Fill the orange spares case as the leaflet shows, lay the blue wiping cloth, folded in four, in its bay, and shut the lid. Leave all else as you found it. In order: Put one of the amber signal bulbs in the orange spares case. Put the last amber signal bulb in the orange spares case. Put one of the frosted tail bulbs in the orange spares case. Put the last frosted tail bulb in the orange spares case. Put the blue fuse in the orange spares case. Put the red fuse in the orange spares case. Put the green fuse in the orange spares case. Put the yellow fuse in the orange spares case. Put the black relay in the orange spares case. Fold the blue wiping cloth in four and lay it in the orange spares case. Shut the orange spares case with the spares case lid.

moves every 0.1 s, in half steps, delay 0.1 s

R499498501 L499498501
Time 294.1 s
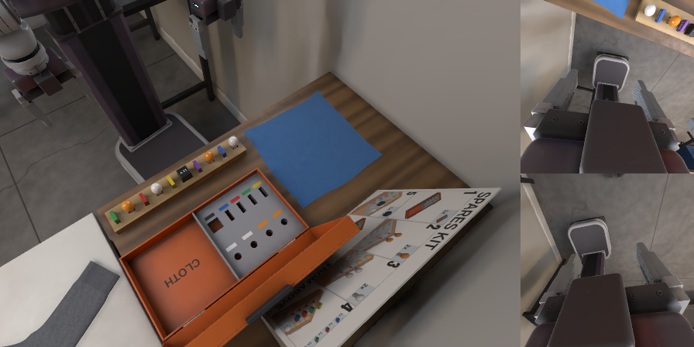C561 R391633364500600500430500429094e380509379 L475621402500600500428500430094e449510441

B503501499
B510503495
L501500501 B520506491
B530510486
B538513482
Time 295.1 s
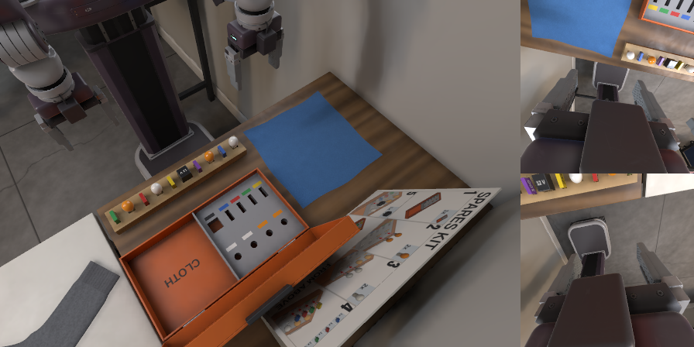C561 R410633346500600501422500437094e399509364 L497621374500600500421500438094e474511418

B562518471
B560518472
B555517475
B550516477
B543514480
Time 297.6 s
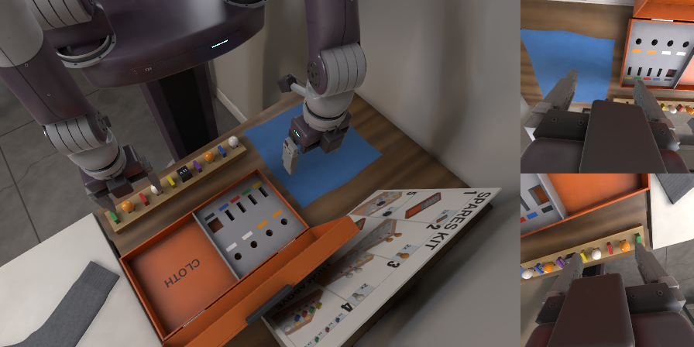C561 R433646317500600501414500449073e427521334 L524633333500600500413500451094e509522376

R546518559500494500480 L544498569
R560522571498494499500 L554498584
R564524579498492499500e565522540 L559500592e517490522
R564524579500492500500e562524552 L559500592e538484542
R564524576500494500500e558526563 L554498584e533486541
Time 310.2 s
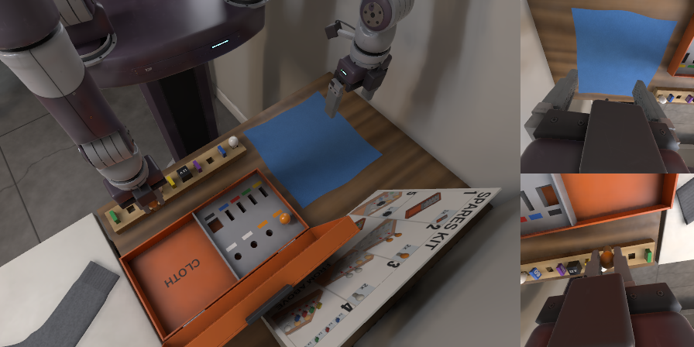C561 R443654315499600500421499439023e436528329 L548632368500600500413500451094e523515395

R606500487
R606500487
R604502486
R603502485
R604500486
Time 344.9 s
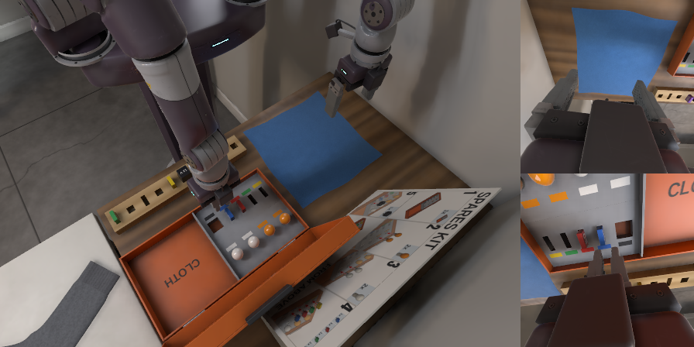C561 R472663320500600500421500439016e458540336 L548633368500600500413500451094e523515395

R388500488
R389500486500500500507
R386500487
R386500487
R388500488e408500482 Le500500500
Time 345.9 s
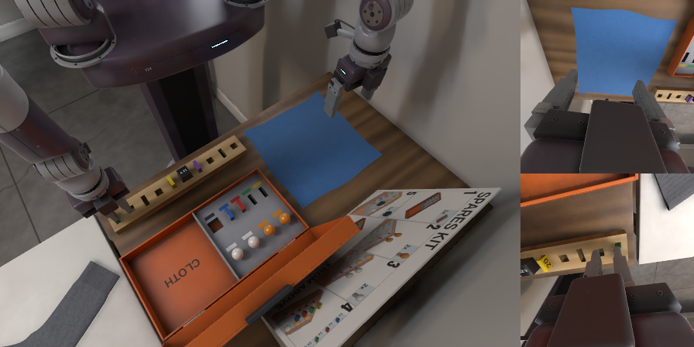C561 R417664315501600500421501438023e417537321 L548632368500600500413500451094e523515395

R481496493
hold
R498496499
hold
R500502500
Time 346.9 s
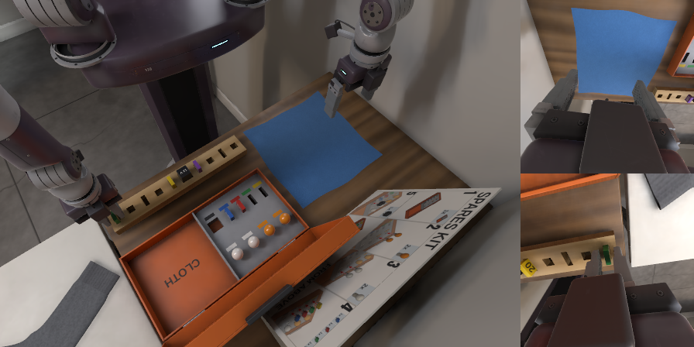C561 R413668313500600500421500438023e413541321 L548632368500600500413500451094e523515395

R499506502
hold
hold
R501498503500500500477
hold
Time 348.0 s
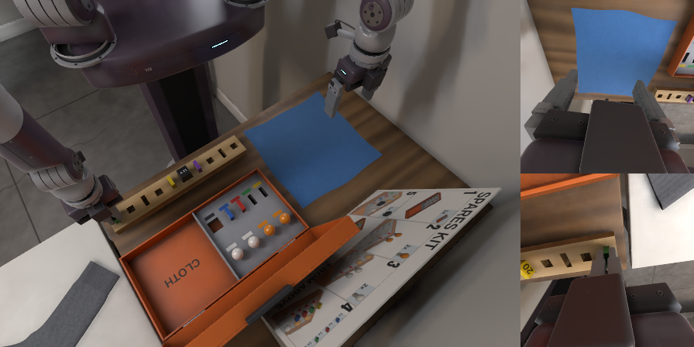C561 R413668313500600500421500438008e413541322 L548632368500600500413500451094e523515395

R539446510
R566464514
R589486519
R600502524
R603506527e593506501 Le499500502
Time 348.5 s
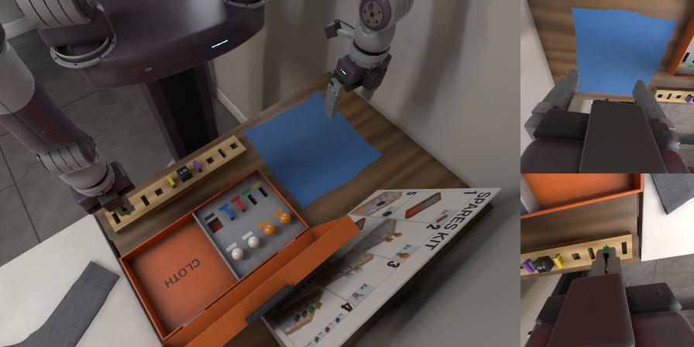C561 R426657314499600500421500439008e424531325 L548632368500600500413500450094e523515395

R601506526
R599508525
R599506525
R603502523
R604502521
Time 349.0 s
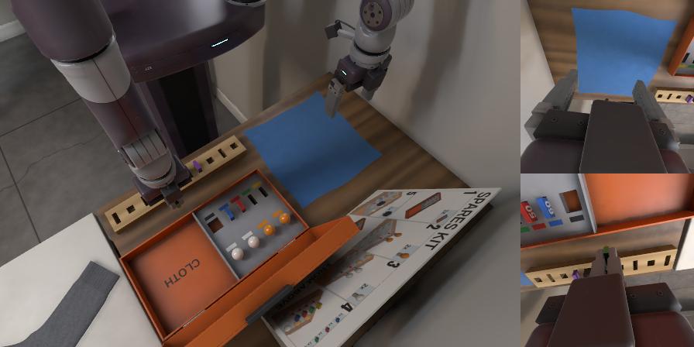C561 R454658319499600500421499439008e446532330 L548632368500600500413500451094e523515395

R604502521
R604500521
R601502522
R592504518
R578506517
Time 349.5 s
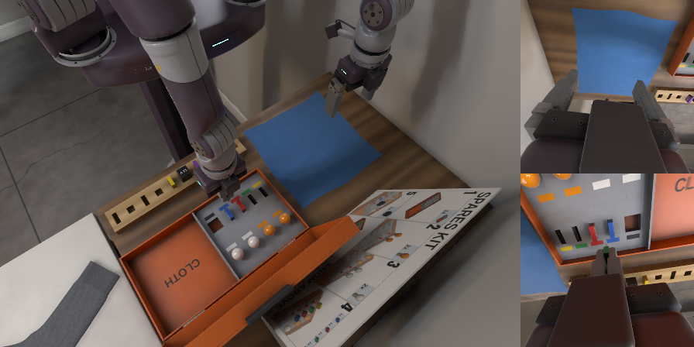C561 R481659324499600500421499438008e462537340 L548632368500600500413500451094e523515395

R554514512
R526526507
R510520503
R502508501
hold
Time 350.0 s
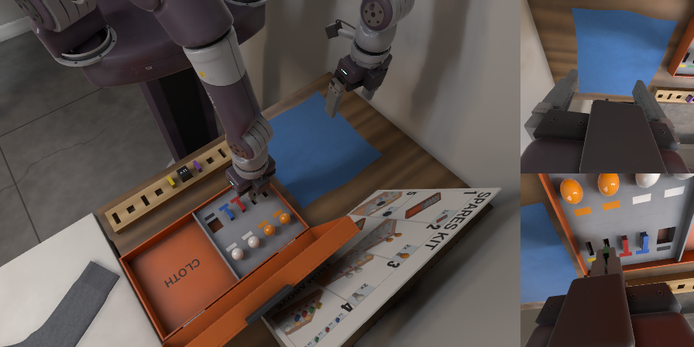C561 R494664326499600500421499438008e468543343 L548633368500600500413500451094e523515395

R497498501
hold
hold
R497500501500502500500
R498504499
R498508499
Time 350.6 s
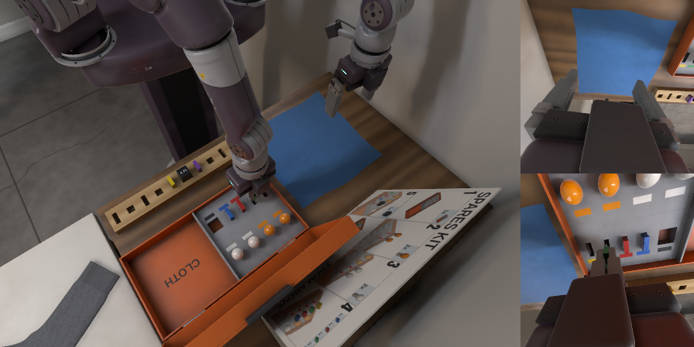C561 R494664326500600500421500439008e468544343 L548633368500600500413500451094e523515395

R498508499
R497508501
R499510502
R499510502
R497508501
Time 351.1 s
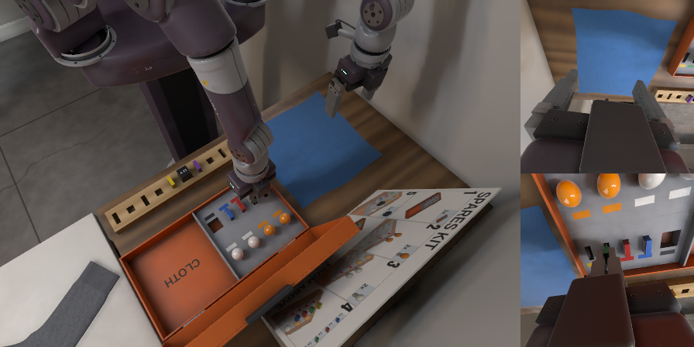C561 R494667326499600500421500439008e469546342 L548633368500600500413500451094e523515395

R497508501
R497510501
R497510501
R497508501
R497506501
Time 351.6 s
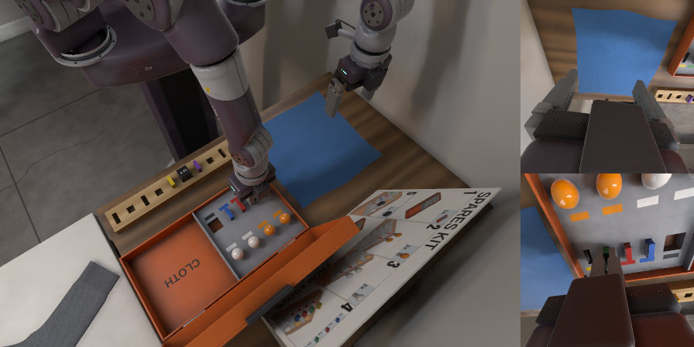C561 R494670326499600500421500439008e470549342 L548633368500600500413500451094e523515395

hold
hold
R499500502500500500510
R499500502500500500508
hold
hold
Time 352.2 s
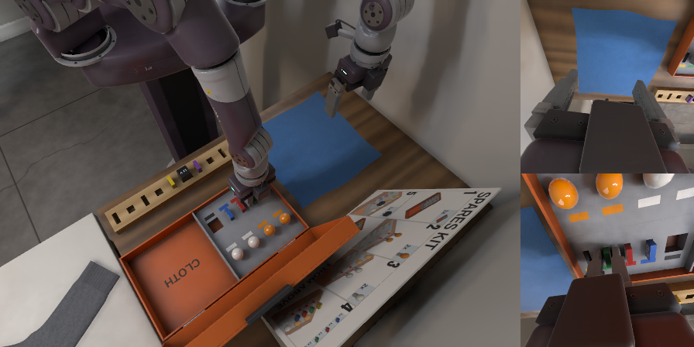C561 R494671326499600500421499439018e470550342 L548633368500600500413500451094e523515395

R497492501
R496474500
R485460502
R454462510
R426472514
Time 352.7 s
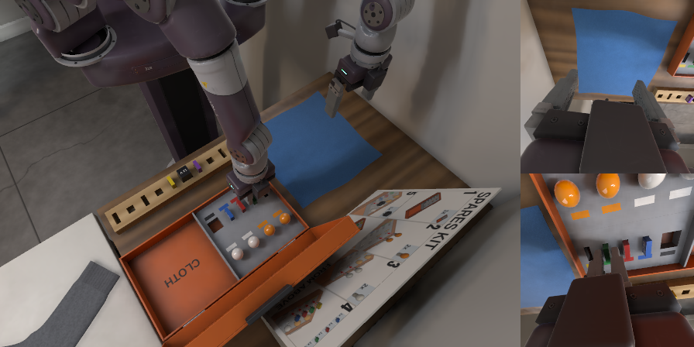C561 R493666326500600500421500439016e469545342 L548633368500600500413500451094e523515395

R410486518
R404496519
R401500520
R402500518502500501507
R404500519
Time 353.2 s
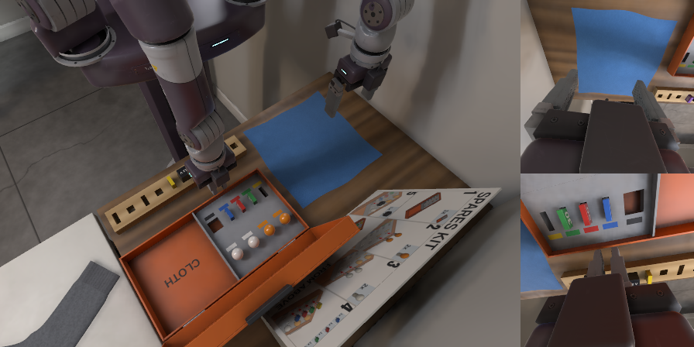C561 R471663331500600500421500439016e460537340 L548632368500600500413500451094e523515395

R407500518500500500500
R417500517
R430500516
R447500510
R465500507
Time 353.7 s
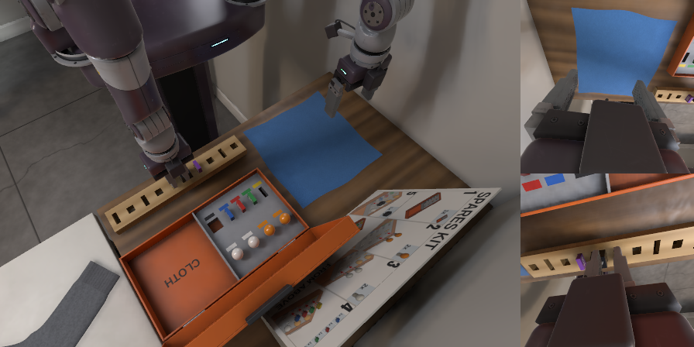C561 R448663336501600500421501439023e450536333 L548632368500600500413500451094e523515395

R484500504
hold
hold
R499498502
hold
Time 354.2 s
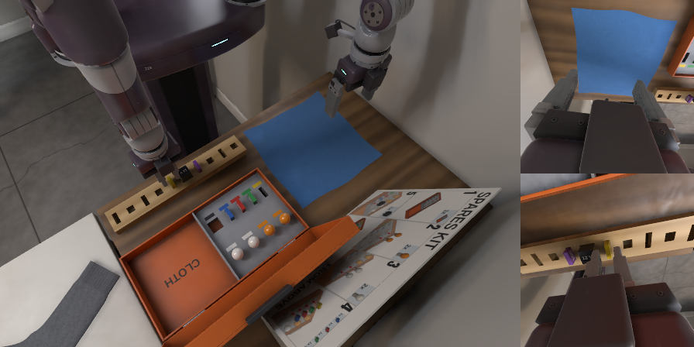C561 R444663336500600500421500439023e447536331 L548632368500600500413500451094e523515395

R497502501
R497516501
R496526502500498500500
R496524502
R497518501
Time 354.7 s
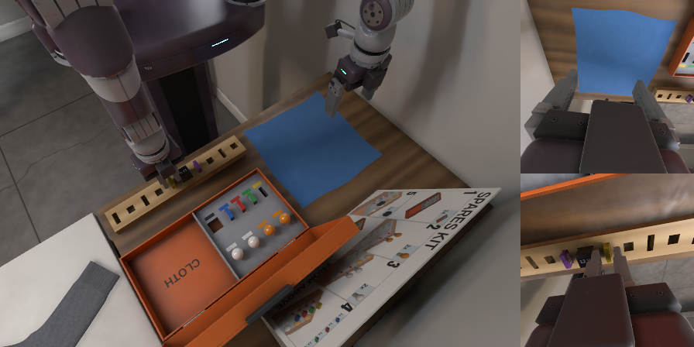C561 R443667337500600500421500438023e448540330 L548632368500600500413500451094e523515395

R497512501
R499506502
R499502502
hold
hold
R499498502500500500477
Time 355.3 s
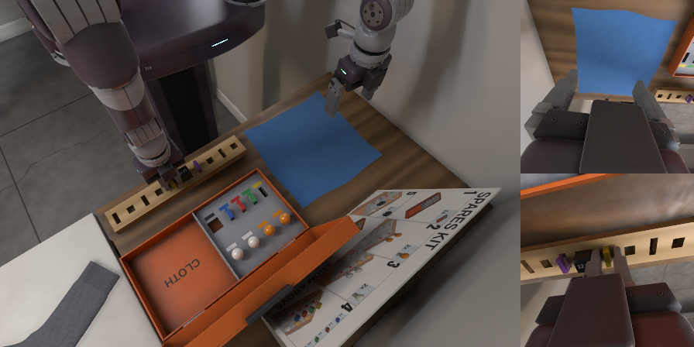C561 R443670336500600500421500438023e449543328 L548632368500600500413500451094e523515395

hold
hold
hold
R497492501
R497472501
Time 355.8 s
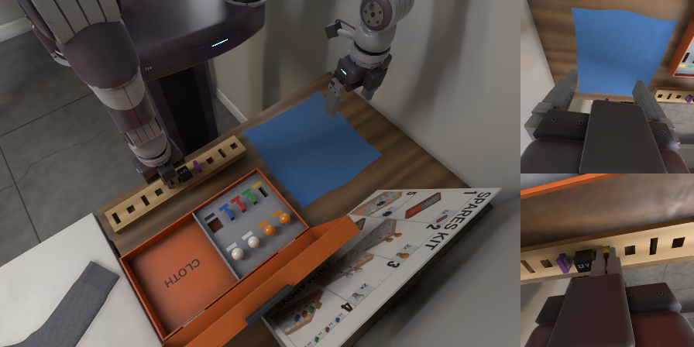C561 R443669337500600500421500438008e449543328 L548632368500600500413500451094e523515395

R504454500
R523446500
R548450499
R575470496
R593492493
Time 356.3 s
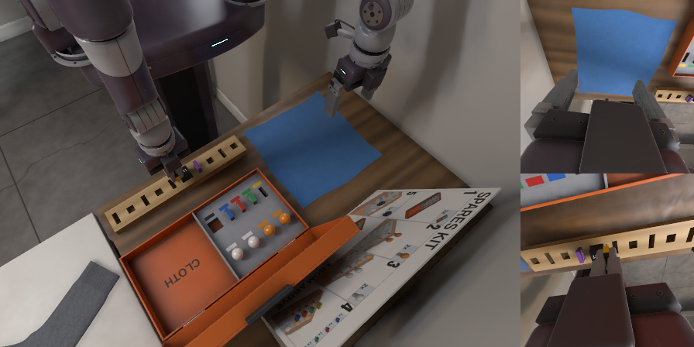C561 R450658336500600500421500438008e449532336 L548632368500600500413500451094e523515395

R601502491501502498500
R601502491
R601500491
R603500492
R602502494
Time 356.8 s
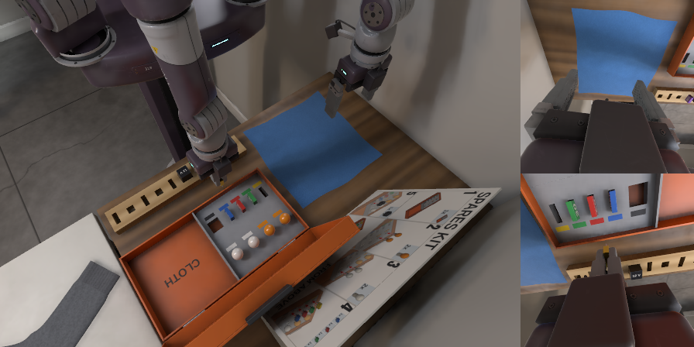C561 R477658333500600500421500439008e460533344 L548632368500600500413500451094e523515395

R596504495
R587506495
R569512495
R539522498
R516524500
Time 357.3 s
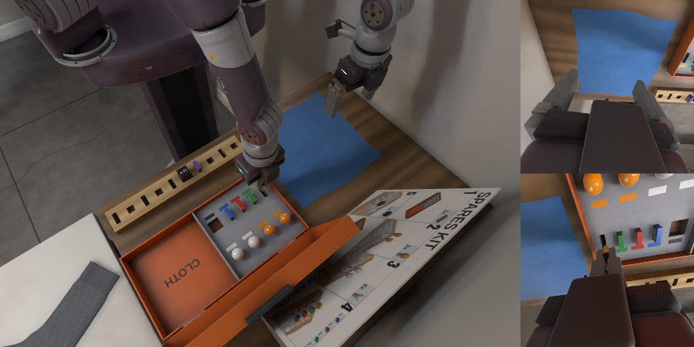C561 R499661331500600500421500439008e470541348 L548633368500600500413500451094e523515395

R504514500
hold
hold
hold
R497502501
R496508502
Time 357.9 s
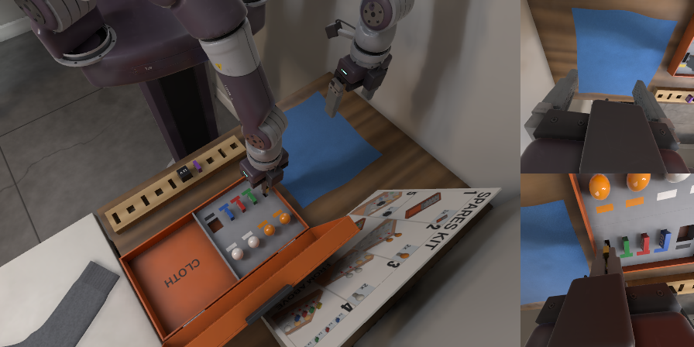C561 R501664331500600500421500439008e471545347 L548633368500600500413500451094e523515395

R496510502499500502500
R497508501
R497508501500500500500
R496510500
R497510501
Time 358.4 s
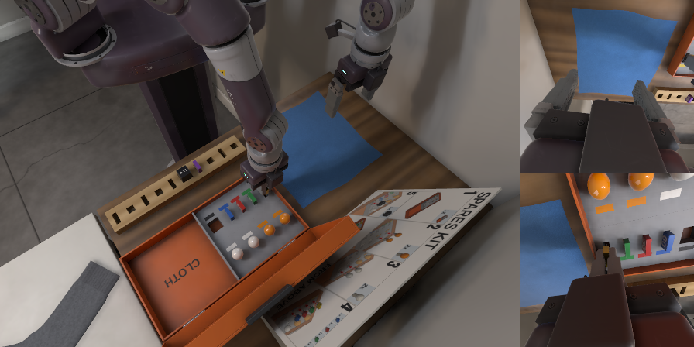C561 R501667331499600500421499439008e472547347 L548633368500600500413500451094e523515395

R497508501
R497508501
R497508501
R497510501
R497510501
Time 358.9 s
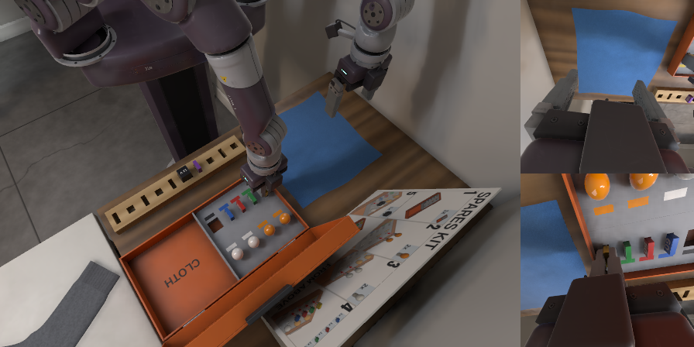C561 R500669331499600500421499439008e473549347 L548633368500600500413500451094e523515395

R497508501
hold
R497498501
hold
hold
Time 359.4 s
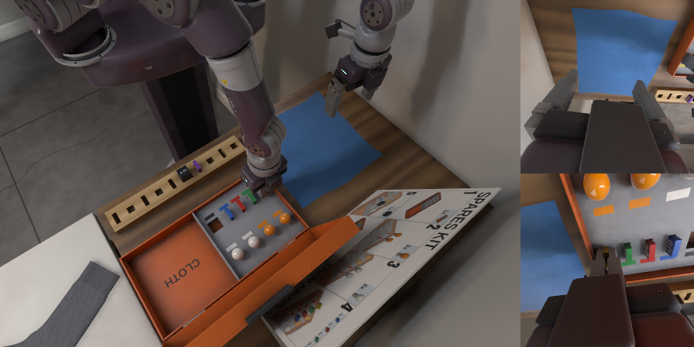C561 R500671331500600500421499439008e473551347 L548633368500600500413500451094e523515395

hold
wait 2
R499498502500500500510
R499498502500500500508
hold
hold
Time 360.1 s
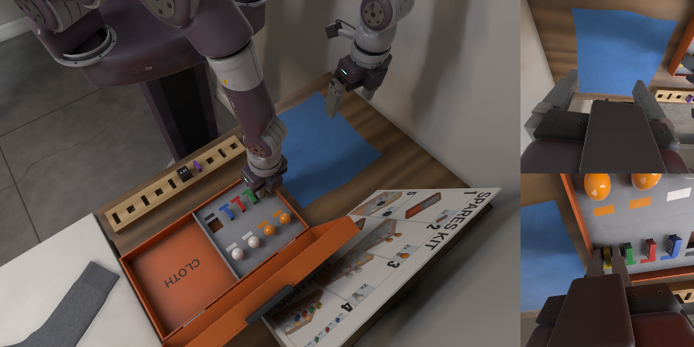C561 R501671331499600500421499439016e473551347 L548633368500600500413500451094e523515395

R496492500
R496474500
R485460502
R454462510
R427474516
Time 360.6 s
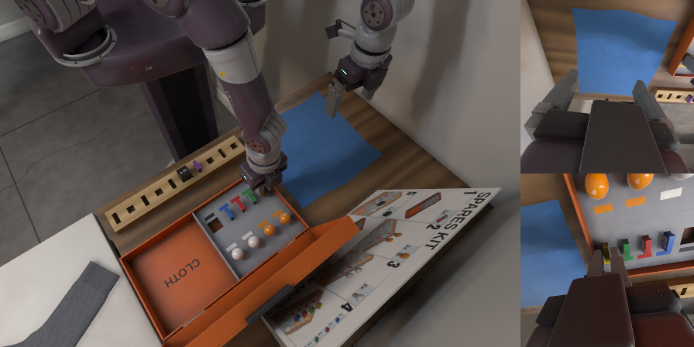C561 R499666331500600500421499439016e472546347 L548633368500600500413500451094e523515395

R411486519
R407494518
R404498519
R403498521500500500524
R406498520
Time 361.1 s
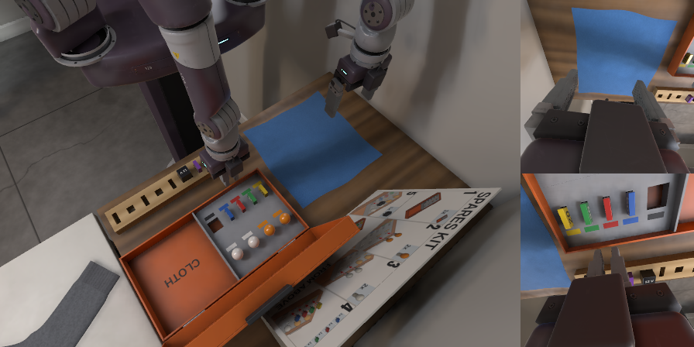C561 R477662336500600500421500439016e464537345 L548633368500600500413500451094e523515395

R409498519
R420498517
R433498513
R449498511
R465498507
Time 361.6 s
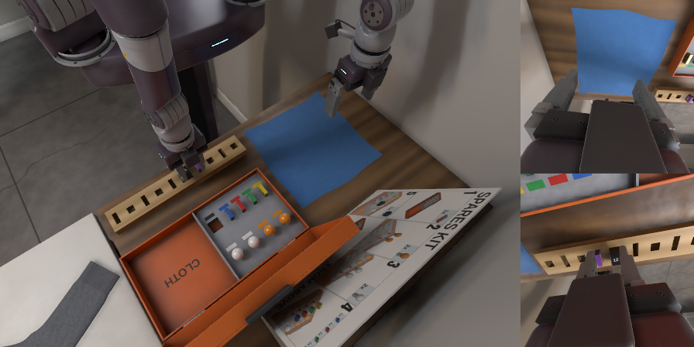C561 R455662341501600500421501439040e456535341 L548632368500600500413500451094e523515395

R482500506
R493500503
hold
hold
R500514500
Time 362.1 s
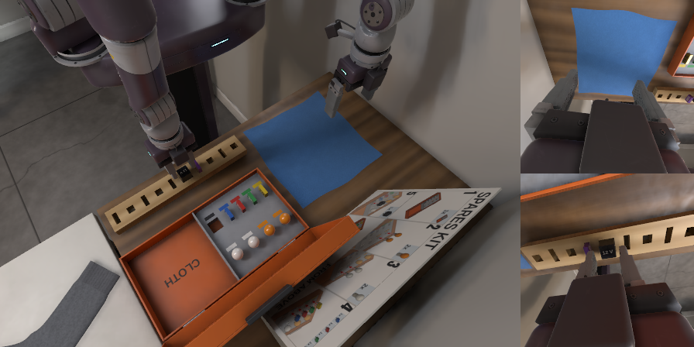C561 R451662342500600500421500439040e454535339 L548632368500600500413500451094e523515395

R498530499500498500500
R497528501
R497514501
R499504502
hold
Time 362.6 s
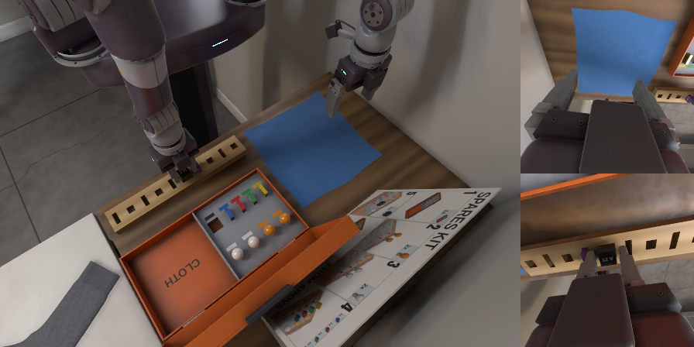C561 R451667342500600500421500438040e456541337 L548633368500600500413500451094e523515395

hold
R500498500500500500477
hold
R497500501
hold
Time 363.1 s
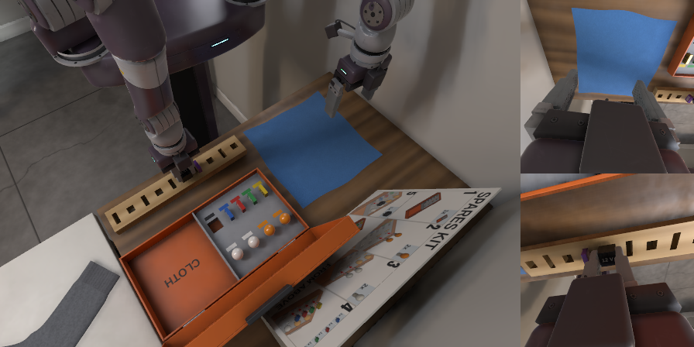C561 R451667342500600500421500438027e456541337 L548632368500600500413500451094e523515395

R497496501
R499476502
R501454498
R511446481
R528450458
R542472434
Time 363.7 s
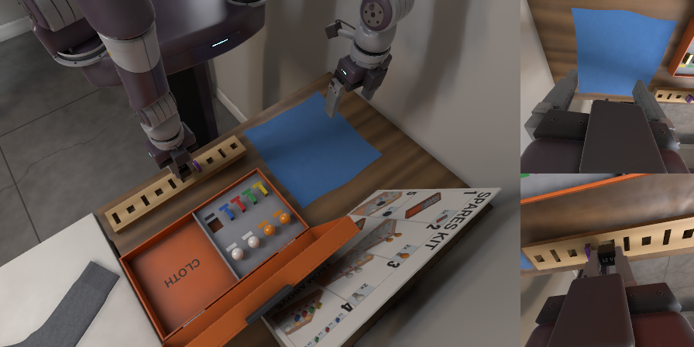C561 R452660340500600500421500438027e453533340 L548632368500600500413500451094e523515395

R554494418500502500500
R557504413
R556502415
R551504423
R543508437
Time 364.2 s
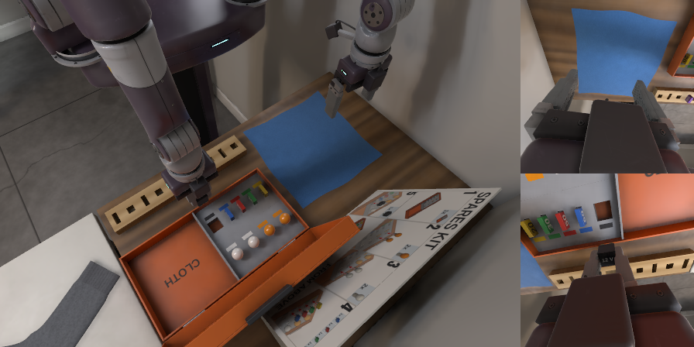C561 R466657319500600501421500439027e451533335 L548633367500600500413500451094e523515395

R527518460
R511524481
R501518494
hold
hold
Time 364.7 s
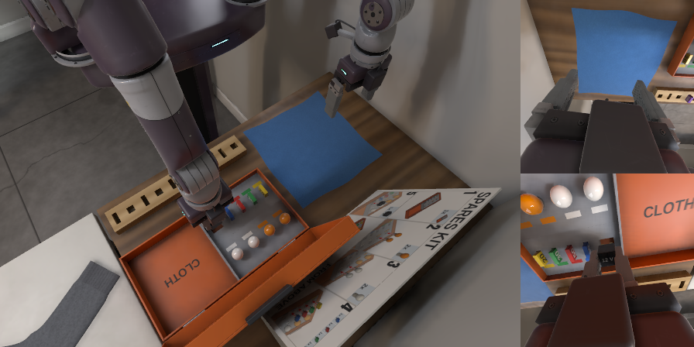C561 R472662309500600500421500439027e454540331 L548633368500600500413500451094e523515395

hold
R498502503
R498506503
R498508503
R498508503
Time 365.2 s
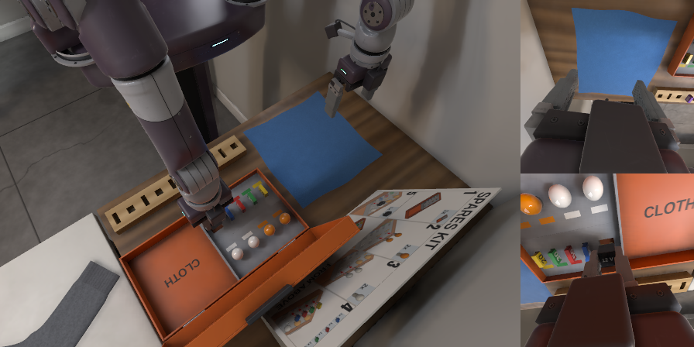C561 R472663309500600500421500439027e454541330 L548632368500600500413500451094e523515395

R499510502
R499510502
R497508501
R498508499
R500508500
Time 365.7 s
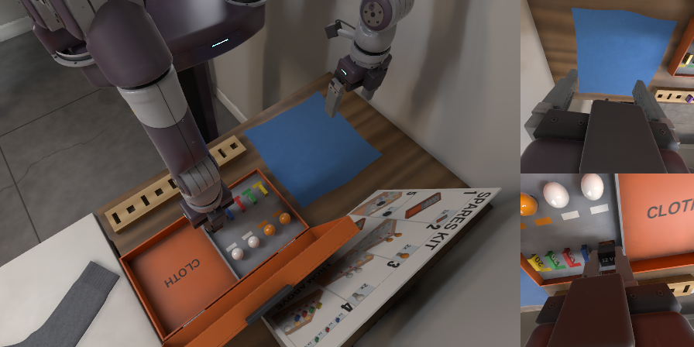C561 R472666310500600500421500439027e455543330 L548632368500600500413500451094e523515395

R499508502
R496508502
R497510501
R499508502
hold
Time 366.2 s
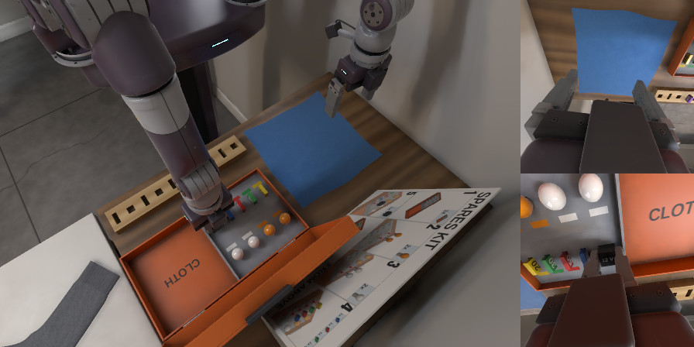C561 R472668309500600500421500439027e455546329 L548632368500600500413500451094e523515395

hold
R499498502
hold
hold
hold
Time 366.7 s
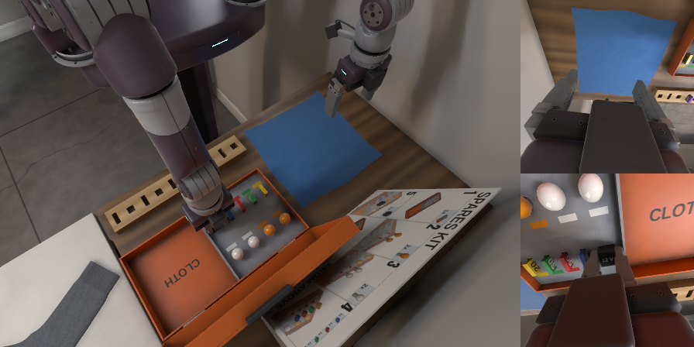C561 R472669309500600500421500439027e456546329 L548633368500600500413500451094e523515395

R497498501500500500510 L502506508500486500460
R499496502500500500504 L506516513500470500460
R501482505 L510520515500464500460
R504468509500498500500 L510518515500464500483
R512468519500486500500 L508518517498464499500
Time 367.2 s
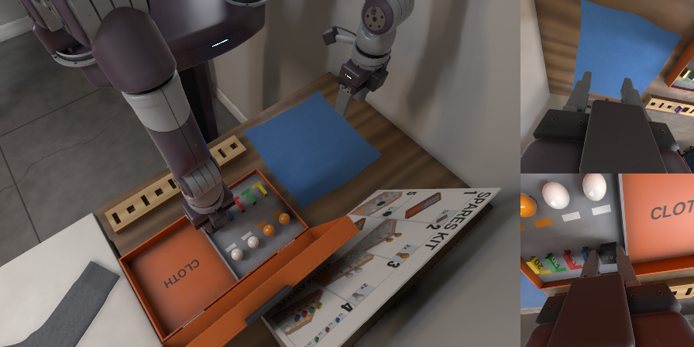C561 R473666310500600500421500439031e456545329 L550636370499600500425500434044e525517395

R518478528500472500500 L508518517498464499500
R524486533500466500500 L508518517501464498500
R529492537502464501500 L510518515501464498500
R530496539502464501500 L508520514500464500500
R530496539501464498513 L508520514500466500500
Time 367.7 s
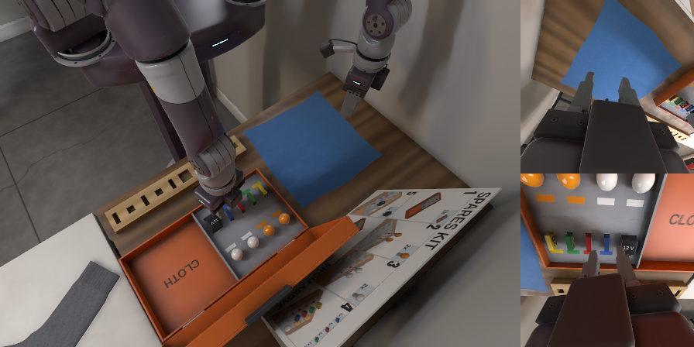C561 R479662318499600500440500420031e459540336 L553642374500600500452500412043e530520395

R530494539501464498500 L508518517500466500500
R530494539500464500500 L508518517498464499500
R530496539500464500500 L507518516499464497500
R530496539501464498500 L508518514501464498500
R530496539501462498500 L508518514500464500500
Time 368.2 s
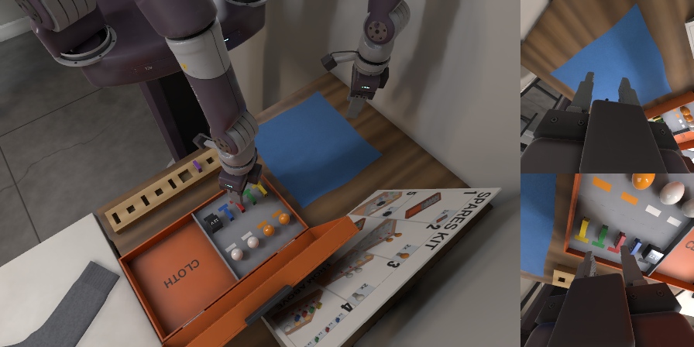C561 R488661328499600500471500404044e465540343 L556647378500600500483500401043e534524395

R530494539500464500500 L508518514500464500500
R528494538500464500500 L508518517500464500500
R528496538501464498500 L508520517500466500500
R530496539501464498500 L507518516499466497500
R530494539500464500500 L508518514499464497500
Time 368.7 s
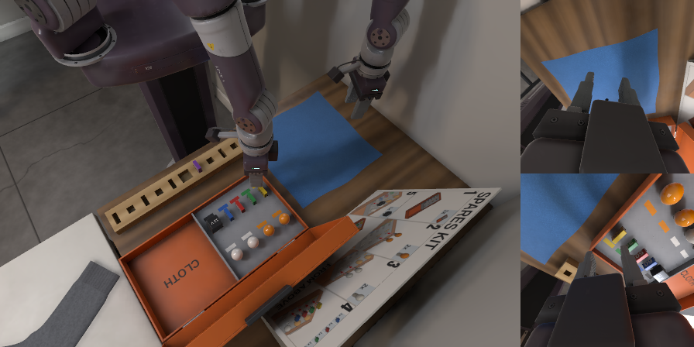C561 R497660338500600500505500400044e469540351 L559653382499600500517500401043e539529396

R528494538500464500500 L508518514500464500500
R528496538501464498500 L508518514500464500500
R530496539501464498500 L507518516500466500500
R528494538500464500500 L506514513501470498500
R525494536500468500500 L502508508501482498500
